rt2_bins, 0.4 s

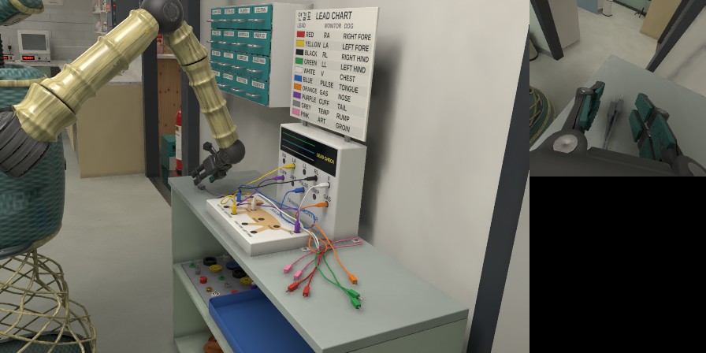R 678 79 813, -12 80 -59, 99 14 0, 53. Base. Camera 55 -1498 1328, 47 84 -29, 88 -48 4

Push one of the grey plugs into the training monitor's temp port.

0 131 154 123 105 126 113 216 128 128 128
